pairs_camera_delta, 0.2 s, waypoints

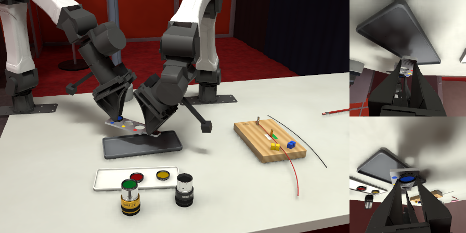R -158 -5 931, 49 82 29, 21 -43 88, 30. L -55 33 885, -58 57 58, -46 36 -81, 23. Camera 472, 1 -90 -44

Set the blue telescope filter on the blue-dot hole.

R: position x=+1 y=-1 z=+2 rotation rx=-1.5 ry=+22.3 rz=+11.0 grip=-2 | L: position x=+0 y=+0 z=+0 rotation rx=+0.1 ry=+0.0 rz=+0.0 grip=-10
